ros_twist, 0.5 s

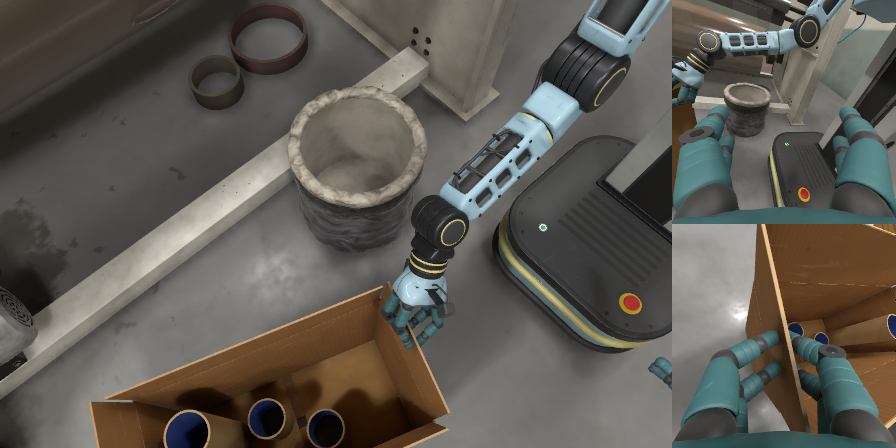R 601 -129 473, 55 34 -76, 80 -49 36, 0, tips 19 -11 129, 19 3 131, -19 5 127, -19 -10 127. L 344 165 643, -31 -94 -16, -93 26 25, 112, tips 19 66 131, 19 -66 131, -19 -66 131, -19 66 131. Camera 791 -46 1356, -24 -33 -91, -76 65 -4

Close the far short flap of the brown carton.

right_twist: {linear: {x: 0.012, y: 0.005, z: -0.007}, angular: {x: 0.00, y: 0.00, z: 0.00}}
right_gripper: {position: 0.000}
right_thumb: {thumb_x: 0.000, thumb_y: -0.005, thumb_z: 0.002}
right_index: {index_x: 0.000, index_y: 0.006, index_z: 0.008}
right_middle: {middle_x: 0.000, middle_y: 0.006, middle_z: 0.005}
right_ring: {ring_x: 0.000, ring_y: -0.005, ring_z: 0.004}
left_twist: {linear: {x: 0.000, y: 0.000, z: 0.000}, angular: {x: 0.00, y: 0.00, z: 0.00}}
left_gripper: {position: 0.112}
left_thumb: {thumb_x: 0.000, thumb_y: 0.000, thumb_z: 0.000}
left_index: {index_x: 0.000, index_y: 0.000, index_z: 0.000}
left_middle: {middle_x: 0.000, middle_y: 0.000, middle_z: 0.000}
left_ring: {ring_x: 0.000, ring_y: 0.000, ring_z: 0.000}
